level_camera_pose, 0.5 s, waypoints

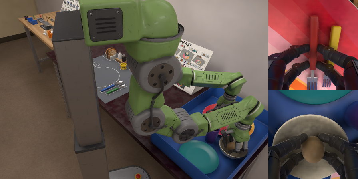R 452 789 597, 0 100 0, -25 0 97, 18, tips 19 -17 145, 18 17 145, -18 18 146, -18 -19 145. L 478 801 798, 0 100 0, -62 0 79, 9, tips 18 12 146, 18 -12 146, -18 -13 146, -18 12 146. Base. Camera 823, 0 60 80, 100 0 0
R613697399500600500475500597018t500500500i500500500m500500500r500500500 L619700449500600500438500579009t500500500i500500500m500500500r500500500 B500500500

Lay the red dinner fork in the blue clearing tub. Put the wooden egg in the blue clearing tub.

R613697399500600499475501597004t499508497i501488496m501485494r501515494 L619700449500600500438500579000t500490496i500515494m500516494r500484494
